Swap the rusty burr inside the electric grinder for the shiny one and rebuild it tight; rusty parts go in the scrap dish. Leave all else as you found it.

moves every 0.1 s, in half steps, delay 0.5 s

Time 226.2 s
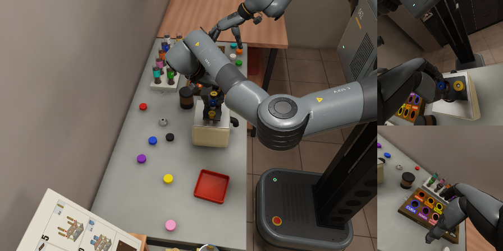C550 R535663487500600500402500518096t517487622i529606623m506607625r482607621e632587531 L516667413499600499410499457016t516471623i525438624m506439624r487459562e541608337

L498504501501410502500e526490459
L500502500501414502500r500499499e530538464
L500502503501410502500e530586479
L498502501501402502500e522590498
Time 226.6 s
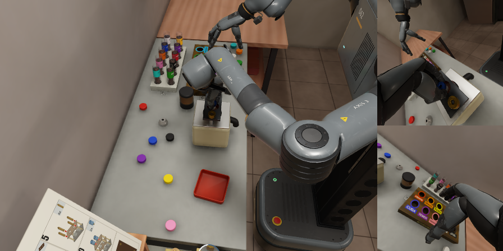C550 R535663487500600500402500518096t517487622i529606623m506607625r482607621e632587531 L516667413500600499469499405016t517471623i525439624m506439624r487459559e547606317

R499498498 L497502500501396502500
R500500500 L497502500500392503500
L497500500498390501500
L497500500498390501500t502485496i499507498m500507497e470542579
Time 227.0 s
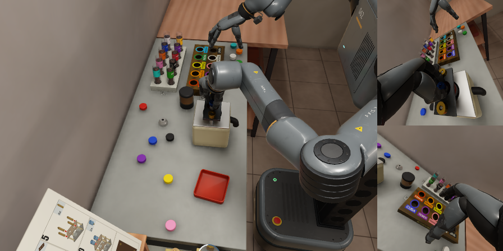C550 R535663487500600500402500518096t517487622i529606623m506607625r482607621e633587531 L516667413501600499535499406016t516472623i525439624m506439624r487458557e553605308

L499500498498400501500t501494499i500503499m500503499
L499500498497414502500t500501500i500499500m500499500e477528578
L499498498496446501500t500501500i500499500m500499500
L499496498t500501500i500498500m500498500
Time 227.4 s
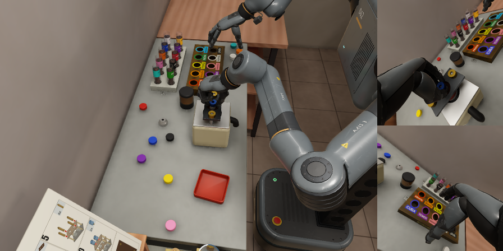C550 R535663487500600500402500518096t517487622i529606623m506607625r482607621e632587531 L515667413501600501591499458016t516472623i525439624m506439624r487458557e555622311

L499496498498518501500t501502500i500498500m500498500
L500496500500550500500i500498500
L502496499499578498500
L502496499499600498500i500499500e522452417
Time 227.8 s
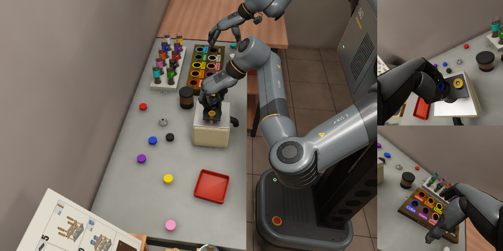C550 R535664487500600500402500518096t517487622i529606623m506607625r482607621e632587531 L515667413500600501597499524019t516474623i525438624m506438625r487458557e551630327

L502496499500610500500i500498500m500499500r500500501
L502496499502610499500t500498500i500498500m500497500r500501505
L503496500502608499500i500498500
R501500502 L501498502502604499500i500498500r500501505e497428480
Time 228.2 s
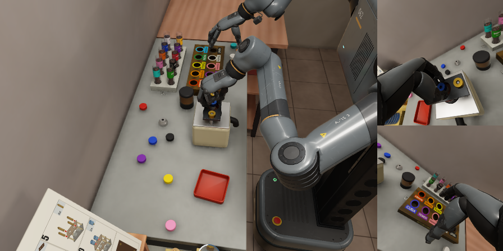C550 R535663487500600500402500518096t517487622i529606623m506607625r482607621e632587531 L515667413501600500600499503023t516476623i525436624m506436625r487458557e551628325

L501500502502598499500m500499500r500501505e480406503
L497498500502590499500r500501505
L497496500500586500500
L500496500499590498500
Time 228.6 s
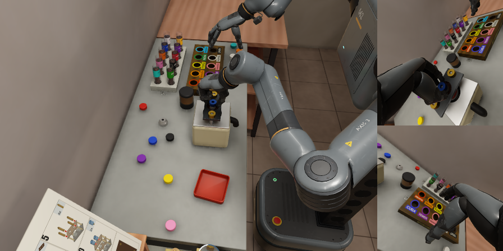C550 R535663487500600500402500518096t517487622i529606623m506607625r482607621e632587531 L515666412501600499572499430024t517475623i525434624m506434625r487458559e555618309

L503498500500594497500e466510557
L503498500500600497500
L503496500500608497500
L503500500499612498500
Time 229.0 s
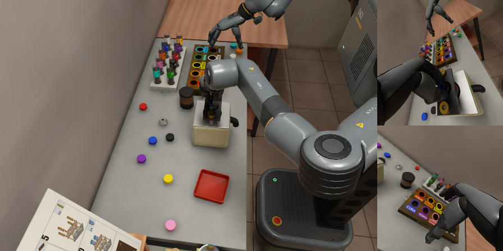C550 R535664487500600500402500518096t517487622i529606623m506607625r482607621e633587531 L515666413500600499510499400025t517474623i525433624m506433625r487460566e553603308

L500502500499610498500e469506600
L500500500499600498500
R499500498 L500500497497582500500t500499500m500501500
L500506497497556500500t500495500i500504500m500505500
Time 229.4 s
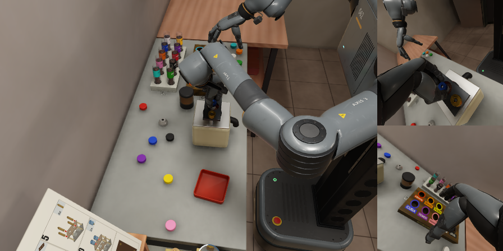C550 R535663487500600500402500518096t517487622i529606623m506607625r482607621e633587531 L515665412499600500442499418025t517474623i525432624m506433625r487460567e546604319

L500508497497530500500
L502508499498514501500t500501500m500505500
Li500504500
Lt500498499i500499500m500501499
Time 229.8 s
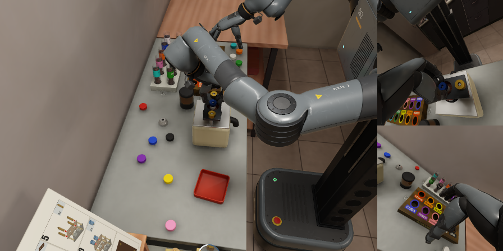C550 R535664487500600500402500518096t517487622i529606623m506607625r482607621e632587531 L516666413500600501402500481025t517474623i525432624m506433625r487460567e540607339

Lt501489498i500502499m500503498r500500499
L499502498499498498500t502482496i500505499m500506498r500500497
L500502500500476500500t502479494i499508498m500508497
L503500500500446500500t502482495r500500497e504496459
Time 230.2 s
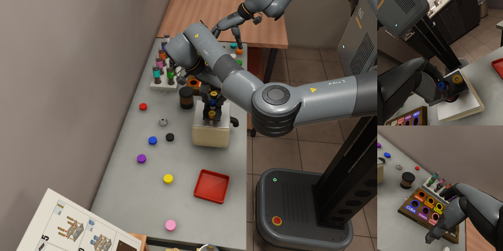C550 R535664487500600500402500518096t517487622i529606623m506607625r482607621e632587531 L516667412499600500400499503020t517473624i525436624m506437625r487460567e539608345

R502498499 L503500500500418500500i499508497m500509496r500500497
R503498500 L503502500500400500500t502482495r500500497
L501502502501392502500m500508497r500500497e529496401
L501502502501390502500
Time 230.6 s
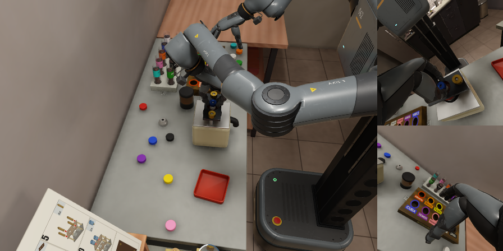C550 R535664487500600500402500518096t517487622i529606623m506607625r482607621e632587531 L516667412500600500400500500017t517471623i525437624m506438624r487460565e539608346

L500502503501394502500r500499497
L498504501501398502500e536472426
L498504501501402502500
L498504501501408502500r500499498
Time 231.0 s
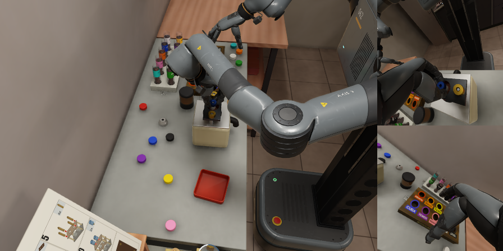C550 R535663487500600500402500518096t517487622i529606623m506607625r482607621e632587531 L516667412500600499420499441016t516471623i525438624m506438624r487460561e542608332

L500504503503414500500e529534465
L498504504503412500500e530588477
L497502502501402502500e523598497
L496502501500396503500
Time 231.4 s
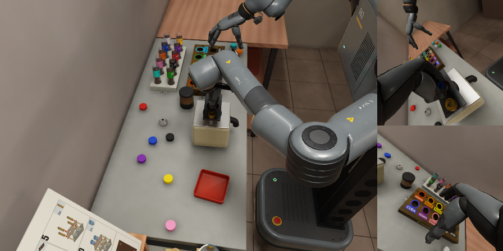C550 R536663487500600500402500518096t517487622i529606623m506607625r482607621e632587531 L516667412500600498485498401016t516470623i525437624m506438624r487459558e549603314

L496502501500392503500
L496502501500388503500t504481494r500499500
L494502499498388501500t504483495i499506498m500507497e470544579
R497500500 L495502496498398501500t502492498i500503499m500503499e468528583
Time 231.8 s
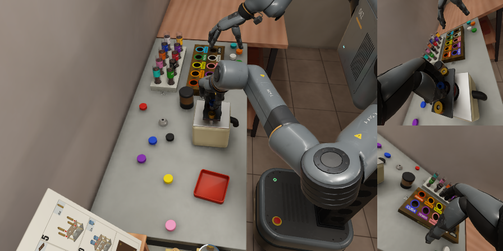C550 R535663487500600500402500518096t517487622i529606623m506607625r482607621e633587531 L516667413501600500549499413016t515471623i525438624m506438624r487458557e555609307

R497500500 L496502498497412502500t499500500i500499500m500499500r500501500
L496500498497442502500t499501500
L496498498t500501500i500498500m500498500
L498496497497514500500t501502500i500497500m500498500
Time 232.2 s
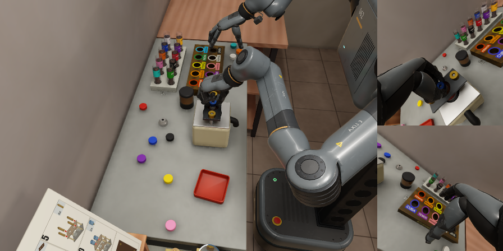C550 R536663487500600500402500518096t517487622i529606623m506607625r482607621e633587531 L516667413501600501597499475016t515471623i525438624m506438624r486458556e555624314

L499496498497548500500i500498500e504474456
L500496500500578500500m500498500
L502496499502598499500i500501500
L502496499500608500500t500499499e527446418
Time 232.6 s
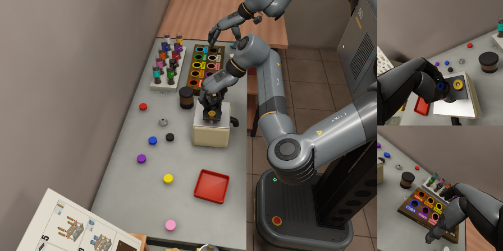C550 R535663488500600500402500518096t517487622i529606623m506607625r482607621e632587531 L515667413500600501596499528020t514473624i525437624m506437624r487458556e550630329

L502496499500610500500
L503496500502608499500r500500501
R501502502 L502496503502604499500e498432478
L501496502502600499500e481410502
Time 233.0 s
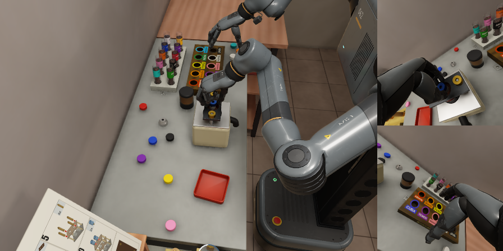C550 R535663487500600500402500518096t517487622i529606623m506607625r482607621e632587531 L515667413501600500599499486024t516475624i525435624m506435624r487458556e551626321

L499498498502592499500i500499500m500499500r500500501e477420516
L496498498502586499500r500501504
L499498498499590498500t501500501i500498501m500499500r500501505
L503496500500596497500m500499500r500501505
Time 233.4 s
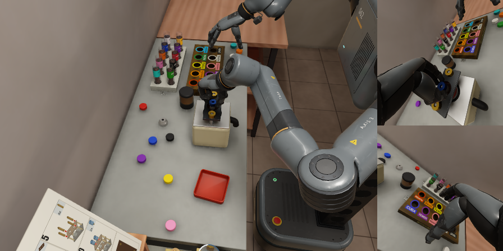C550 R535663487500600500402500518096t517487622i529606623m506607625r482607621e632587531 L516666413501600499559499419023t516474623i525435624m506434624r487458557e556615307

L503496500500600497500r500501504
L503498500500606497500i500499500r500500503
L501500502499610498500r500500503e464514594
L500500500499612498500
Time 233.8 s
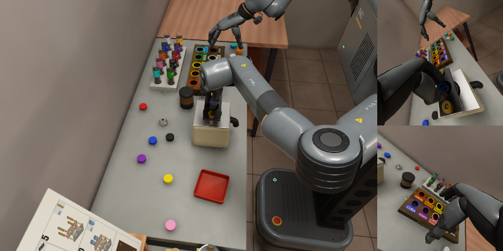C550 R535663487500600500402500518096t517487622i529606623m506607625r482607621e632587531 L515666412500600499495499400024t516474623i525434624m506433624r487459559e551601310

L500500500499602498500
L502502499499586498500t500498500r500500501
L500504497497558500500t500494500i500505500m500505500e492498552
L500508497498532501500t500494500
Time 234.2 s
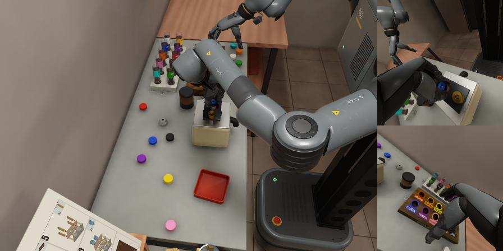C550 R535663487500600500402500518096t517487622i529606623m506607625r482607621e632587531 L516666412499600500428499430025t517475624i525433625m506433624r487460564e545606323

L502508499498516501500t500499500i500505500m500505500
Li500501500m500505500
L500502500t501492498i500502499m500501499
Lt502484496i500505498m500504498r500500497
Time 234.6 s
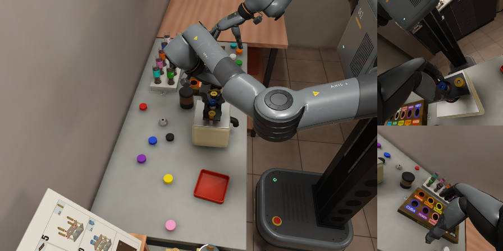C550 R535664487500600500402500518096t517487622i529606623m506607625r482607621e632587531 L516666413500600501400500492025t517474624i525433625m506433624r487460566e540607342

Lt502479494i499507498m500506497
L502502499500480500500t502484496i500506499m500505498r500500497
L503502500500448500500t502484495i499507498m500506497r500500497e505498458
L503502500500420500500t502482494i499508497m500507497r500500497
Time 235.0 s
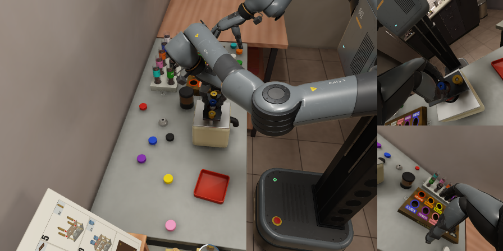C550 R535663487500600500402500518096t517487622i529606623m506607625r482607621e632587531 L516667412500600500400500503020t516474624i525437625m506438625r487460567e539607346

L503502500500402500500t502480494i499509497m500508497r500500497
L501502502501394502500i499508498r500500497e526494406
L502502503501390502500
R501500502 L502504503503390500500r500499497
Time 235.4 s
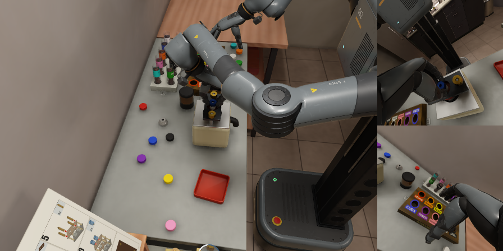C550 R535664487500600500402500518096t517487622i529606623m506607625r482607621e632587531 L516667412499600500400499492017t516471624i525437625m506437624r487460564e539607344

L500504503503394500500
L498504501500400500500e531470443
L498504501500408500500t503480494r500499499
R498502501500502500500 L500506503501414502500e525524468
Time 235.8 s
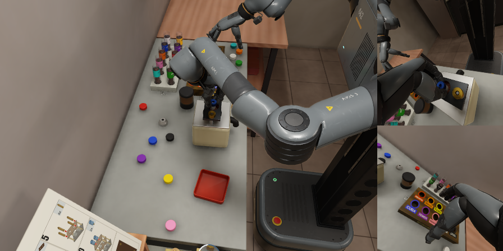C550 R535663487500600500402500518096t517487622i529606623m506607625r482607621e632587531 L515667412499600498431498427016t516470624i525437624m506437624r487460560e543607328

L500504503501412502500e530584474
R497500500 L497504502501404502500e525598490
L496504501501396502500
L496504501501392502500
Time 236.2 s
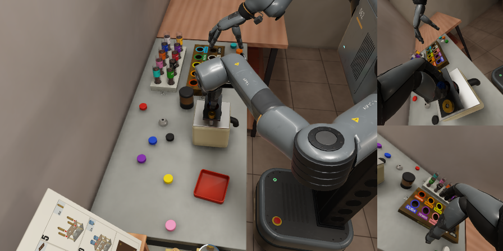C550 R536663487500600500402500518096t517487622i529606623m506607625r482607621e632587531 L516667412500600498501498400016t516470624i525437625m506438624r487459557e550602312

R498502501 L496504501500388503500
L494502499500388503500t503481494m500507497r500499500e472544575
L496502498500398503500t501491498i500504499m500503499
L496502498498412501500t500501500i500499500m500501500r500501500e477530578
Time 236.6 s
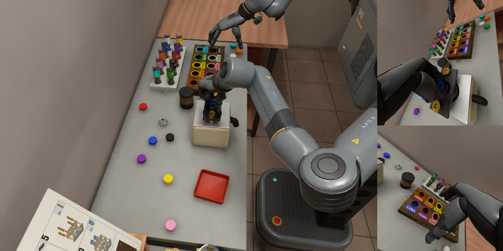C550 R535663487500600500402500519096t517487622i529606623m506607625r482607621e632587531 L516667412501600499563498423016t516471624i525438625m506438624r487458557e555613307

L496500498498438501500m500499500r500501500
L498498497t500501500i500498500m500498500
L499496498498510501500t501501500i500497500m500497500
L499496498498544501500t501502500i500497500m500497500
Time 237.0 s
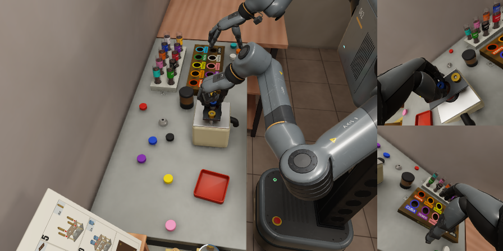C550 R535663487500600500402500519096t517487622i529606623m506607625r482607621e632587531 L515667413501600501600499493017t516471624i525438625m506438624r486457557e553625318

L499496498500574500500m500498500
L502496499500596497500t500501499e522452417
L503496500500608497500i500499500
L503496500502612499500t500499500r500500502
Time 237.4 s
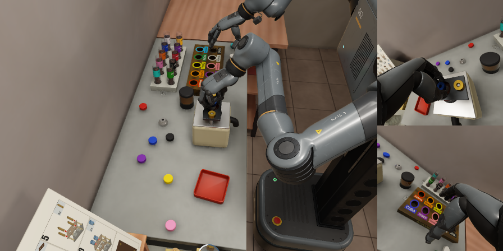C550 R535664488500600500402500519096t517487622i529606623m506607625r482607621e632587531 L515667413501600501596499527021t516474624i525436625m506436624r487458557e550630329

L501496502502608499500t500499500i500499500r500501505
L501496502503606500500m500499500r500502506e500428474
L502498503502600499500t500499500r500501506e483410498
L500498500502588499500r500501505e478422514
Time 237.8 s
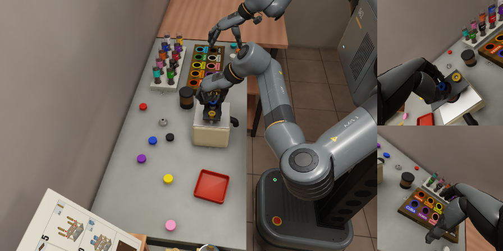C550 R535663487500600500402500519096t517487622i529606623m506607625r482607621e632587531 L515666412501600499595499469026t516476624i525434625m506434624r487458557e552623317

L499496498502582499500t500499500
L499496498502586499500r500500502
L503498500502592499500
L501496502500600497500
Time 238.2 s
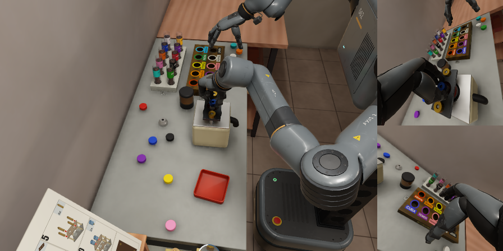C550 R535663487500600500402500519096t517487622i529606623m506607625r482607621e632587531 L516666413500600499544498410026t517475624i525433625m506433624r487460562e555611307

L501498502500606497500
L501498502499610498500e463514592
L502500499499612498500
L500500500499602498500
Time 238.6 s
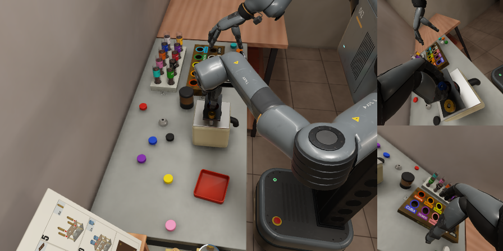C550 R535663487500600500402500519096t517487622i529606623m506607625r482607621e632587531 L515666412499600499482499402025t517474624i525433625m506433624r487460566e550601312

L500502497497586500500e483500579
L500504497497564500500t500495500i500505500m500504500
L499506498498538501500t500499500
L499508498498518501500i500505500m500504500
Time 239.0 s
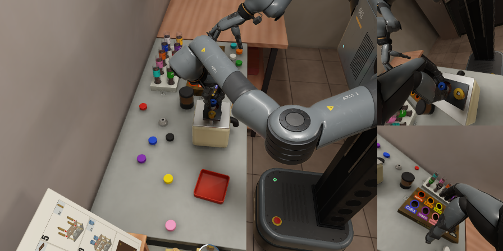C550 R535664487500600500402500519096t517487622i529606623m506607625r482607621e632587531 L516666413499600500417499444025t517474624i525433625m506433624r487460566e543606328

Lt500501500m500504500
Li500500499m500504501
L500500500t501494499i500503499m500501499
Lt501486497i499506498m500504498r500500498
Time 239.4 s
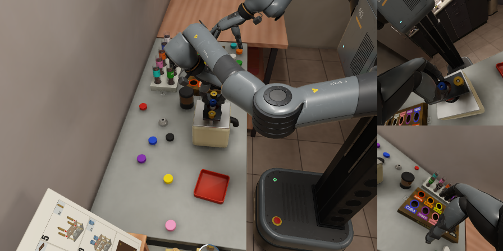C550 R535663487500600500402500519096t517487622i529606623m506607625r482607621e632587531 L516666412500600500400500497022t517473624i525435625m506434624r487460566e539607343

L499502498500490500500t502483495i499508498m500506496r500500497
L500500500500470500500
L503500500500444500500i499509498m500507497r500500497e506498455
L503502500500416500500r500500497
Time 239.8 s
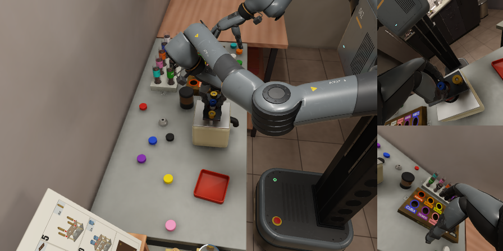C550 R535663487500600500402500519096t517487622i529606623m506607625r482607621e632587531 L516667412500600500400500502020t517474624i525437624m506438625r487460566e539607345

L501502502501398502500
L501500502501392502500t502484496r500500497e529492404
L500502503501392502500t502482495i499509497m500507498
L500502503501392502500r500499497e534472420
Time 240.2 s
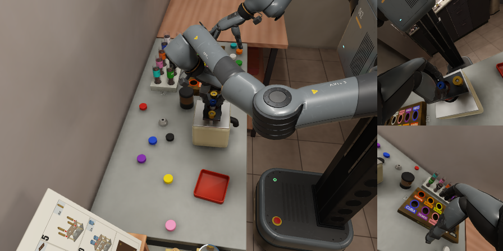C550 R535664487500600500402500519096t517487622i529606623m506607625r482607621e632587531 L516667412499600499401499486016t517471623i525438624m506438624r487460564e540607343

L498504501501396502500
L498504501501408502500r500499498
L498504501501414502500
L497504500501418502500e522512470
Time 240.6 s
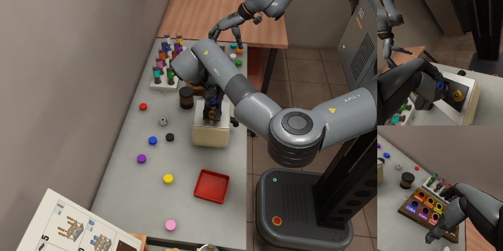C550 R535663487500600500402500519096t517487622i529606623m506607625r482607621e632587531 L516667412499600499437499422016t516471623i525438625m506438624r487460560e544606326

L498504501501418502500r500499499
L497502500501414502500
L497502500500402500500
L497502500498394501500
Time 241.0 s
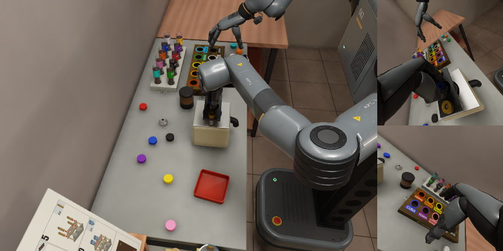C550 R536663487500600500402500519096t517487622i529606623m506607625r482607621e632587531 L516667413500600498505498400016t516471623i525439624m506439624r487459557e550601311

L496502498500392503500
L496502498500390503500
L496502498497392502500e468546586
L498500497496398501500
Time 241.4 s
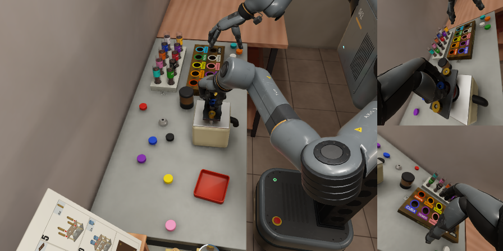C550 R535663487500600500402500519096t517487622i529606623m506607625r482607621e632587531 L516667413501600500563499422016t516471623i525439624m506438624r486458556e554605307

L498500497496418501500e481530576
L498498497497442502500e485508552
L499494498498470501500e487488528
L499490498
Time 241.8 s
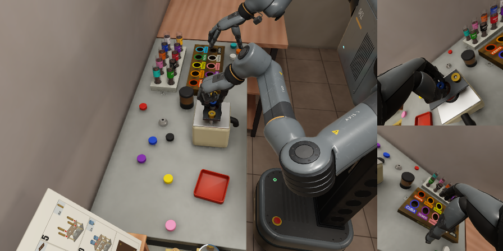C550 R535663487500600500402500519096t517487622i529606623m506607625r482607621e632587531 L515667413501600502600499492016t516471623i525439624m506438624r486458556e550617316

hold
L499496498
hold
hold
